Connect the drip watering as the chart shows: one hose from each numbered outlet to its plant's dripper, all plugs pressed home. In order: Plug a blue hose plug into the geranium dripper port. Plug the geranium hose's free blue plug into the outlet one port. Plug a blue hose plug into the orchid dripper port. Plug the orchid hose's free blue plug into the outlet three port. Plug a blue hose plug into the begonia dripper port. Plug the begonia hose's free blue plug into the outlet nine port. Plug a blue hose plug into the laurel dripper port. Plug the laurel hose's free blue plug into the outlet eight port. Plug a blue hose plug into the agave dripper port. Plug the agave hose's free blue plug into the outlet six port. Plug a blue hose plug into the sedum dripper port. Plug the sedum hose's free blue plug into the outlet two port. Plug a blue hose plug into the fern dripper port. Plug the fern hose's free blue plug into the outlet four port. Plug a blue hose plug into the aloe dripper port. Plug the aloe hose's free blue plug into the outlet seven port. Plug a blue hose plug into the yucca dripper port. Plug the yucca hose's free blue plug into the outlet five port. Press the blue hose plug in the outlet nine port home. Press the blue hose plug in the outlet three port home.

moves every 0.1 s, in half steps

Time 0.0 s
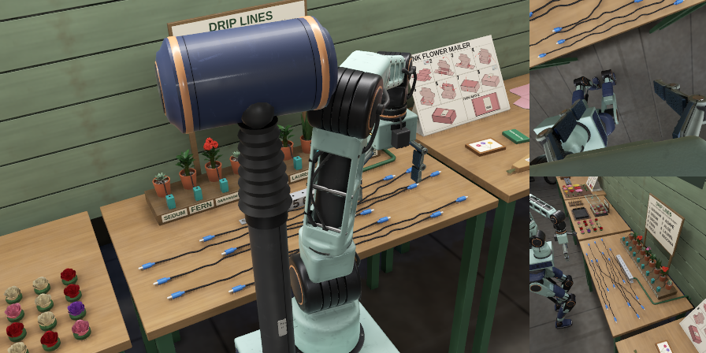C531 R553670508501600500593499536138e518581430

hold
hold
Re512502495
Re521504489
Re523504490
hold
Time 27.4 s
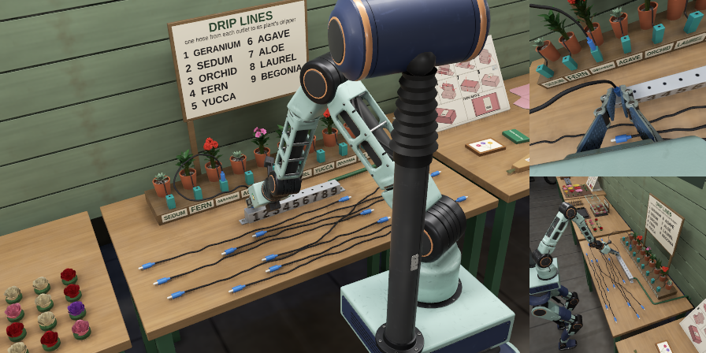C531 R471729592466565568591503542012e521605515

R504528496494500498500
R504534496494500496500
R504536496492500495500
R502528496
R502526496
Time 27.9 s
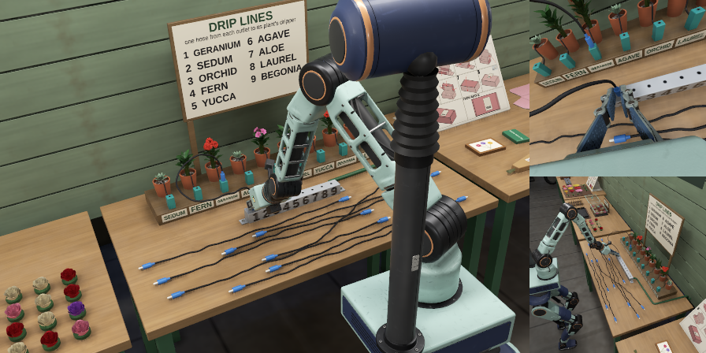C531 R472730592466565568591503542012e520606516

R500514498496500498500
R500502500498500500500
R500500500
hold
R500500500500500500500
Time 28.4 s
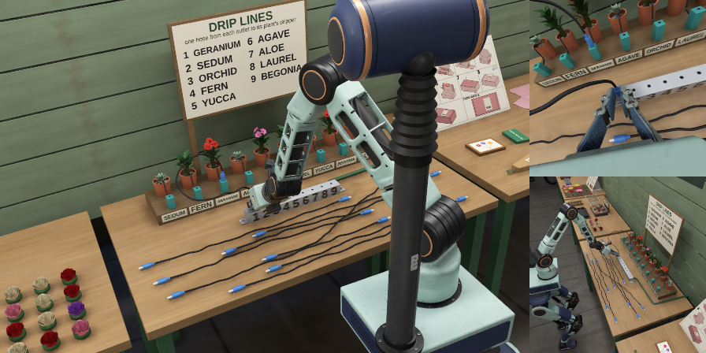C531 R472730592466565568591503542012e521606515

hold
hold
R500500500500500500510
R500500500500500500509
hold
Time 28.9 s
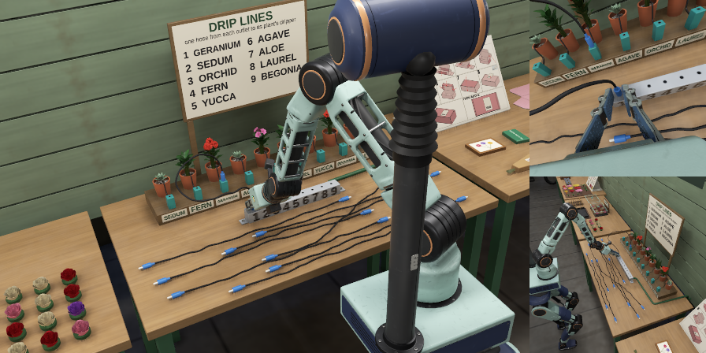C531 R472730592466565568591503542021e520606515

hold
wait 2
R507480486
R518458473
R530440468
R540432471498498496500
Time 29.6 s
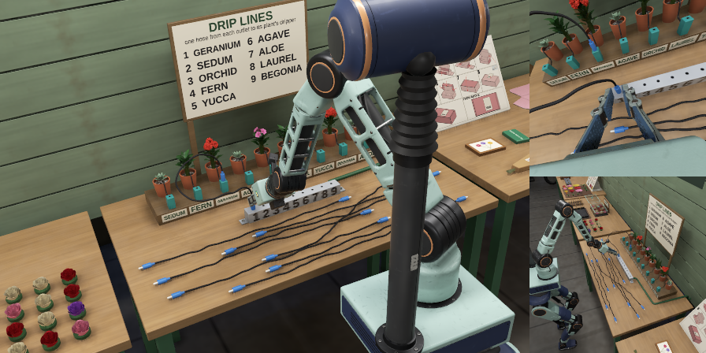C531 R475722587466565568591503542021e526599509

R549430482493488481500
R555436494488478467512
R552452506485474461500
R543466509485472461500
R541474513485468459500e469502460
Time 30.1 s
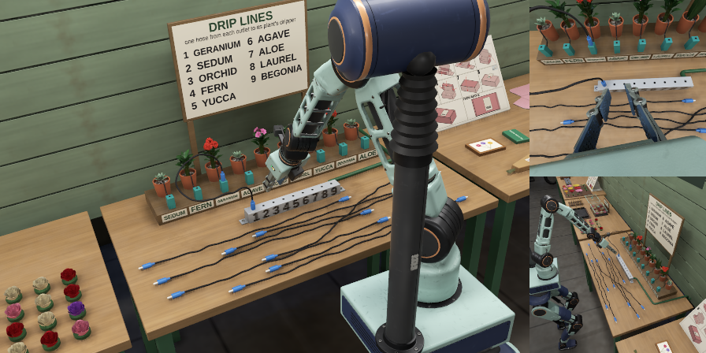C531 R489707585474580555579485559033e534588492

R545480519485468453500e465510483
R546490523486468451500e464518505
R548496526484468451500e461524517
R544502523484466451500
R541506521484466451500
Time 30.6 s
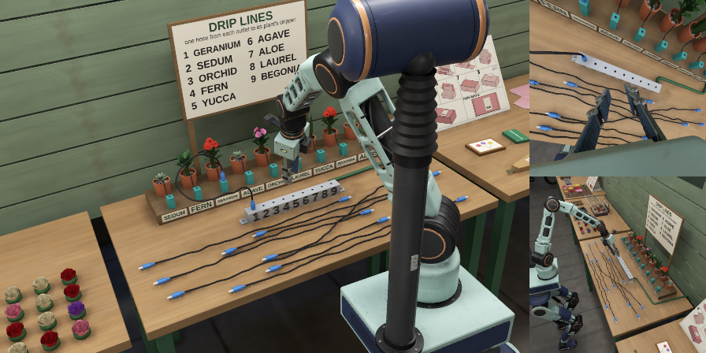C531 R502704591499593537545467583033e525593494

R541512521484468451500
R538516523483468453500
R537522521485466453500
R537526521485466453500
R537530519485468453500
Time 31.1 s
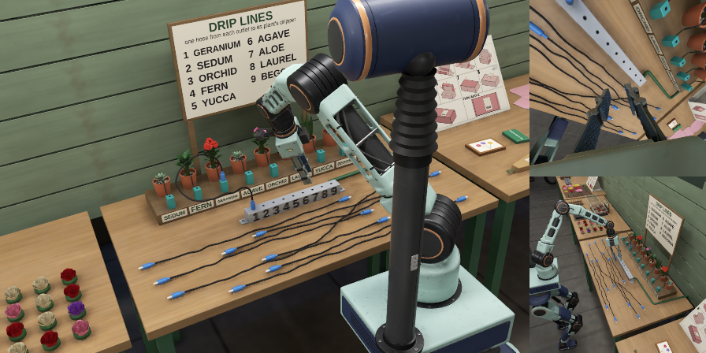C531 R513709597533591527500471596033e513605503

R539534521485468453500
R539542521483468453500
R537550519485468455500
R537558519487472461500e453570517
R533558516490478471500
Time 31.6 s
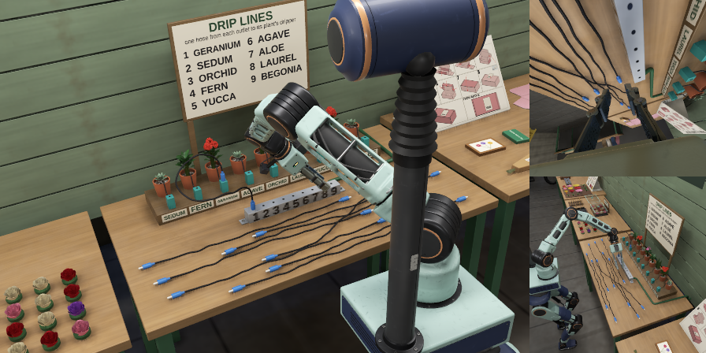C531 R523721602561575528465494593033e500622511

R529556514495486482500
R521550510499494492500
R512534505
R504516502
hold
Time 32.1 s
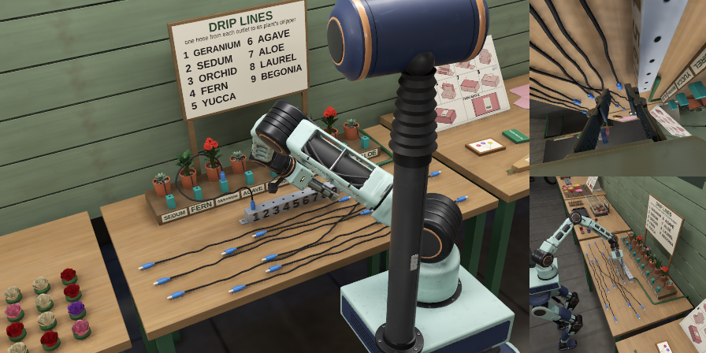C531 R528732605565570530458500591033e496631514

hold
hold
hold
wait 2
R517508511502500502500
R534516523502502502488
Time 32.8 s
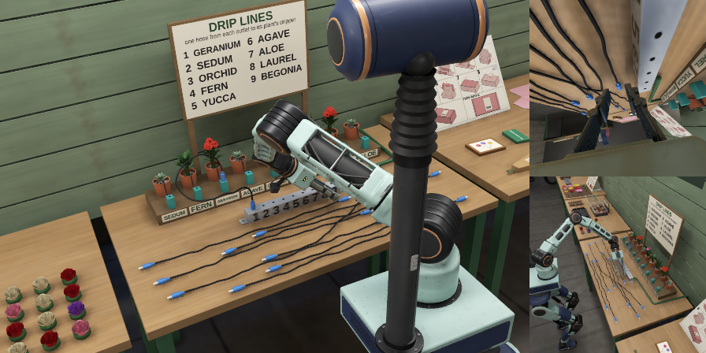C531 R531733606565570530459499591033e497631515

R540518523
R533520518
R525520512
R517518509
R510516505
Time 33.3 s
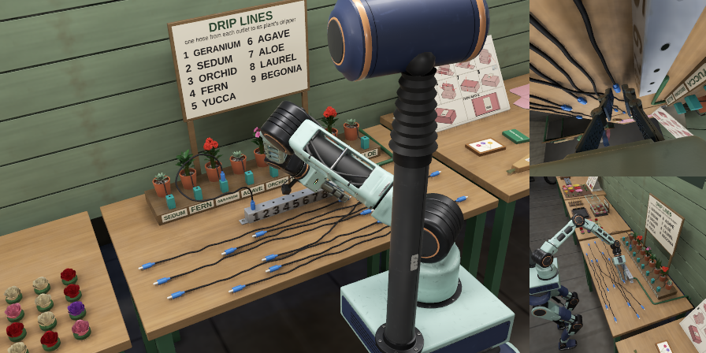C531 R538738610565570530459499591021e499635520

R502514500
R500508500
hold
R500502500500500500478
hold
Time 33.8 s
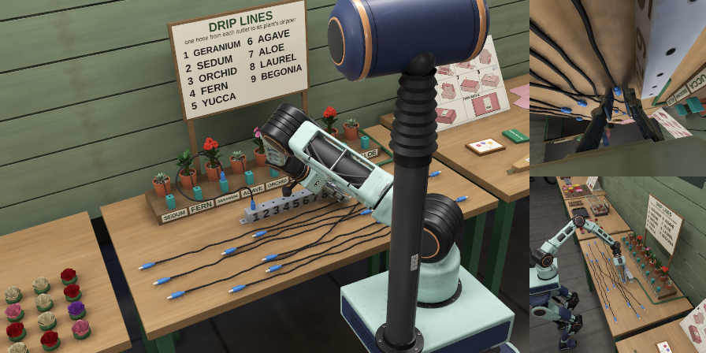C531 R538740610565570530459499591018e498636521

hold
hold
hold
hold
hold
hold
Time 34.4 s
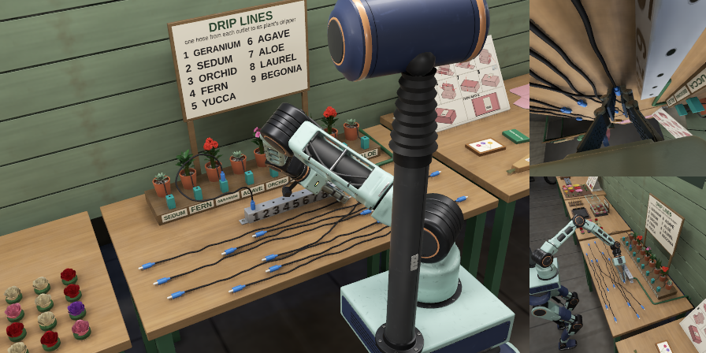C531 R538740610565570530459499591012e498636521

R496474502
R492446505502500502500
R483428509508506507500
R475420512517516513500e510458477
R467418518526524524500e512454473
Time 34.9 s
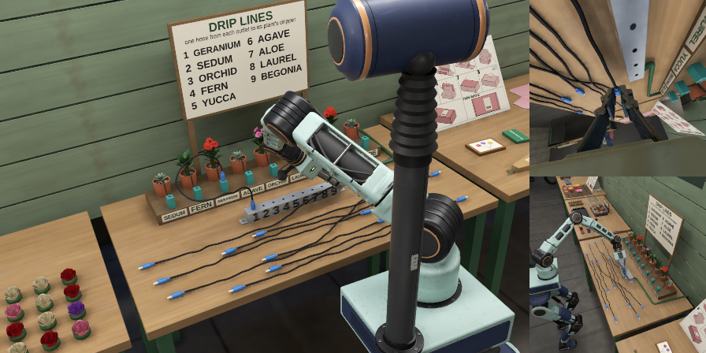C531 R534725612562572531464490593012e501627517

R465424517532528532500
R462432519535530539500
R462440519535530543500
R462446519533528547500
R460452519531526548500
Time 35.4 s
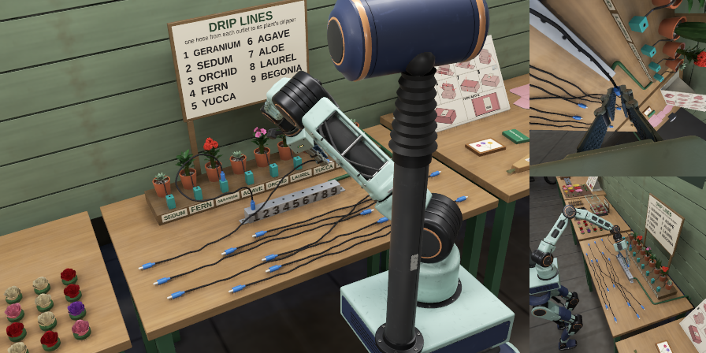C531 R524707617543580541501454589012e507613510

R460458521526524550500
R460462521524524552500
R460466523522524556500
R456472523518522557500
R454480525516522557500
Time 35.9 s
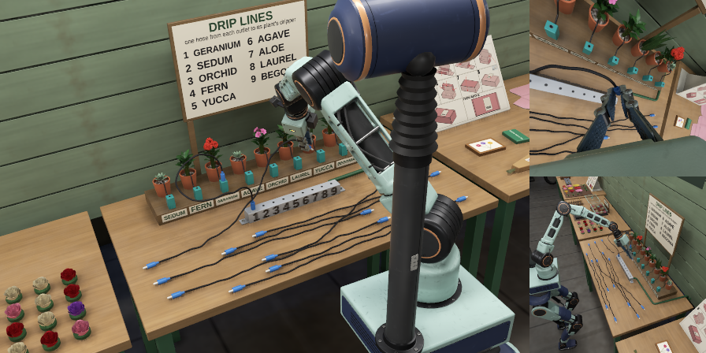C531 R513697623512584553546448572012e518602507

R452486527514524559500
R448494528510524559500
R448504528506524559500
R446518530504526556500
R446532530502524552500
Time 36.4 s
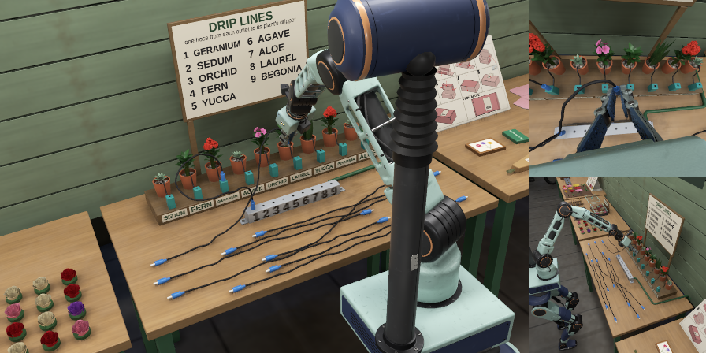C531 R499697631482576562583479551012e529599514

R452550527499520542500
R460562523498514530500
R471564518499506516500
R483554511
R494530504
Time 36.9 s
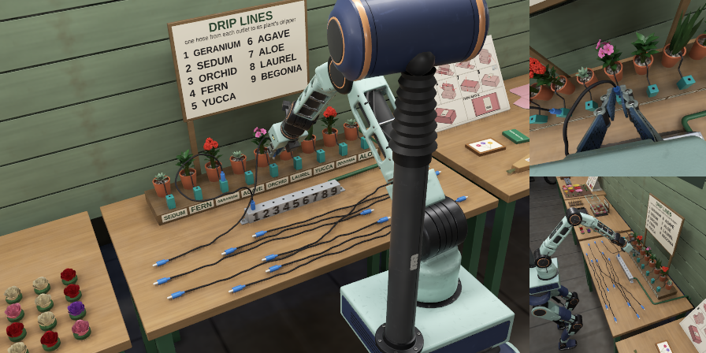C531 R489712637471571564591499541012e536607528

R498512500
R500504500500500500500
hold
hold
hold
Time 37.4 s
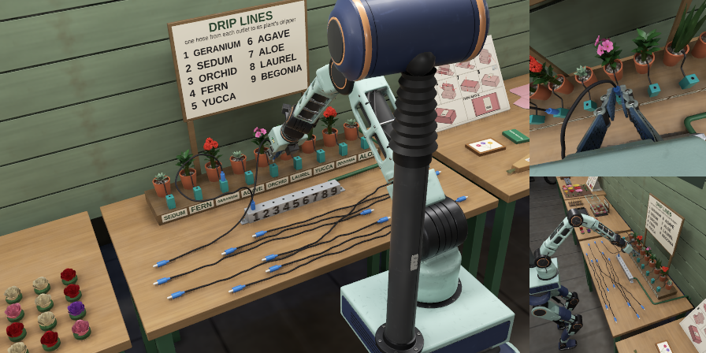C531 R489713637471571564591499541012e537608530

hold
hold
hold
hold
hold
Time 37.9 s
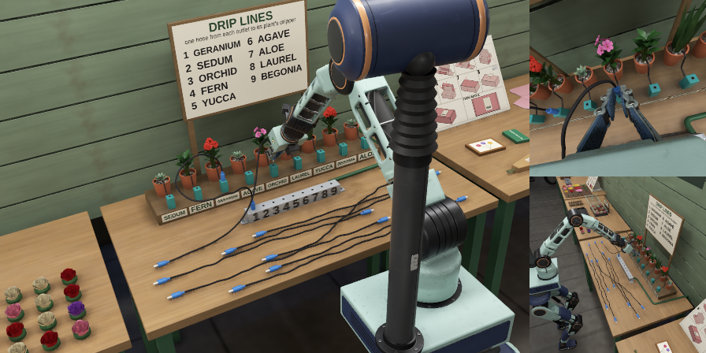C531 R489713637471571564591499541012e537608530

hold
hold
R498506500500500502500
R498512500498500504500
R500516500
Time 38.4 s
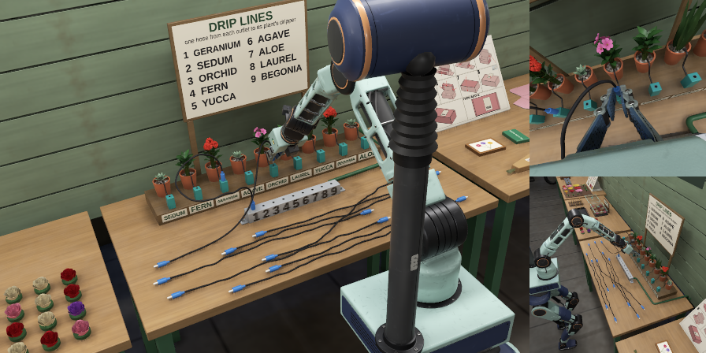C531 R489715637470571564591501541012e538609531

R500514500
R500518498
R500522496498500500500
R500528496496500500500
R502534494494500498500
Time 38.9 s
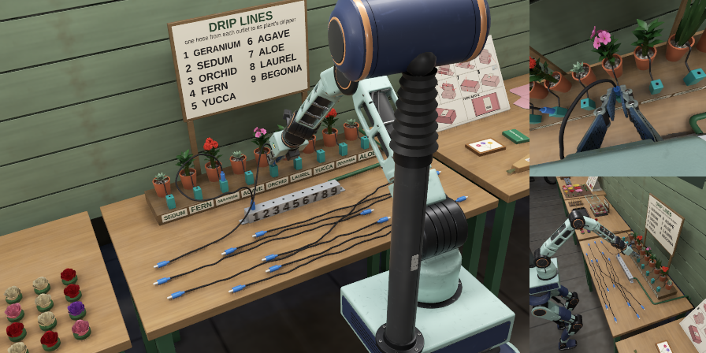C531 R489718637470571564591501541012e540611534

R502534494492500497500
R502538494
R500536496
R500528496
R500516498496500500500
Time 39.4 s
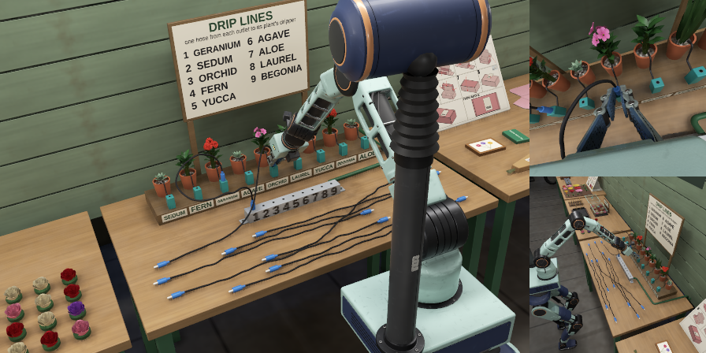C531 R489719637470571564591501541012e539611534

R500502500500500500500
R500500500
hold
hold
hold
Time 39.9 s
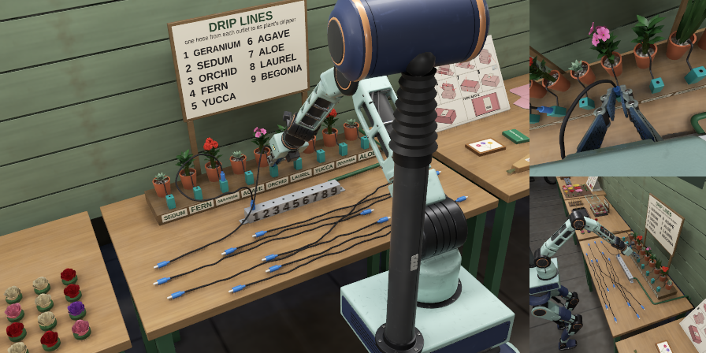C531 R489719637470571564591501541012e540611534

R500500502500500500510
R500500502500500500509
hold
hold
hold
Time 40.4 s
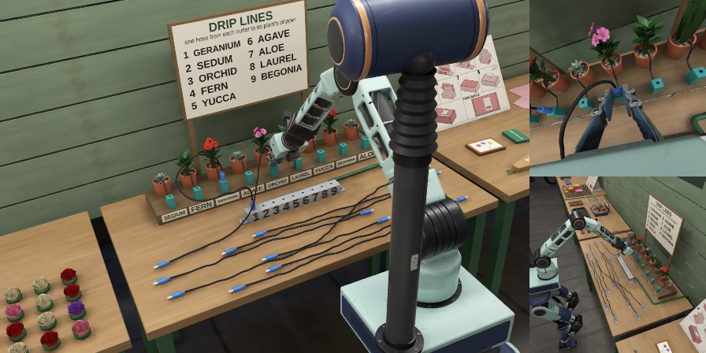C531 R489719637470571564591501541021e540611534

hold
R505480484
R510458467
R514438451
R515436439498500500500
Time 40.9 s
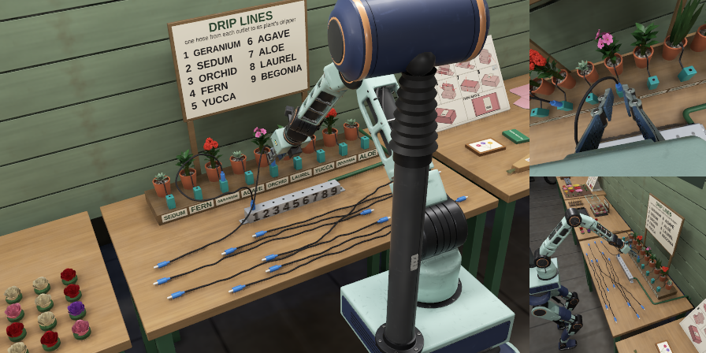C531 R491711630470571564591501541021e542603527

R507438430490506503500
R497440426481512507500
R486442421475516508512e449464398
R477446410467522510500e457472405
R467454403461528509500e466482417
